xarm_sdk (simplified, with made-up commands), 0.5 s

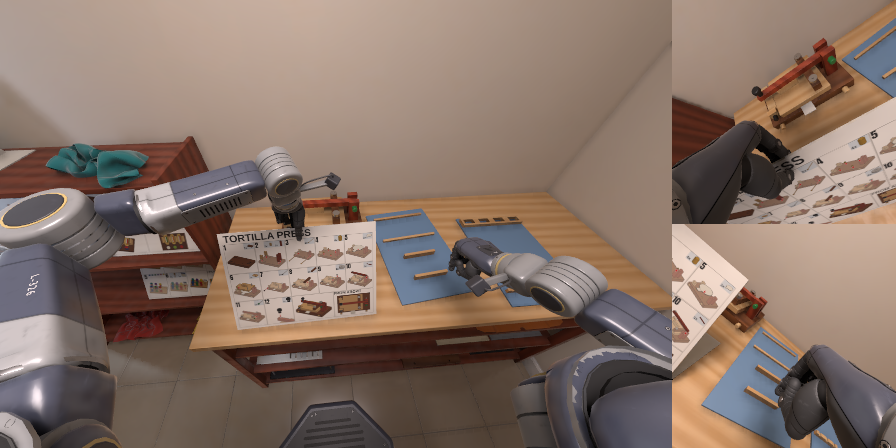R 402 -330 220, 20 2 -98, 97 9 21, 0, tips 21 44 80, 17 48 124, 6 44 75, -10 40 66, -22 38 59. L 522 55 250, -26 -3 -97, -96 -12 26, 1, tips 14 -37 124, 24 -52 126, 4 -54 126, -10 -43 55, -22 -42 50. Base. Camera 114 -8 701, 70 -6 -72, -9 -100 0
right.set_servo_cartesian([402.3, -329.7, 220.1, 168.1, 0.1, 95.0])
right.set_gripper_position(0)
right.move_thumb(21.0, 44.3, 80.4)
right.move_index(17.2, 47.7, 124.5)
right.move_middle(6.0, 43.6, 74.6)
right.move_ring(-10.1, 40.5, 66.3)
right.move_little(-22.0, 38.5, 59.5)
left.set_servo_cartesian([522.5, 55.4, 249.8, 165.0, 0.2, -82.9])
left.set_gripper_position(7)
left.move_thumb(13.9, -37.4, 123.7)
left.move_index(24.0, -52.2, 126.1)
left.move_middle(4.3, -54.2, 125.8)
left.move_ring(-9.9, -42.9, 55.5)
left.move_little(-21.8, -42.2, 50.5)
base.move(0.0, 0.0, 0.0)

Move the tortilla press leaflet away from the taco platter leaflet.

right.set_servo_cartesian([402.2, -329.8, 220.1, 168.1, 0.1, 95.0])
right.move_thumb(21.0, 43.8, 80.5)
right.move_index(17.6, 47.9, 124.3)
right.move_middle(5.8, 43.9, 73.8)
right.move_ring(-10.2, 39.9, 66.8)
right.move_little(-22.0, 38.5, 59.4)
left.set_servo_cartesian([521.8, 55.6, 249.1, 165.0, 0.2, -82.9])
left.set_gripper_position(311)
left.move_thumb(14.9, -22.8, 124.2)
left.move_index(24.0, -72.4, 125.0)
left.move_middle(5.5, -73.8, 124.5)
left.move_ring(-9.8, -40.1, 60.8)
left.move_little(-21.8, -39.5, 56.4)
base.move(-0.1, 0.0, 0.0)
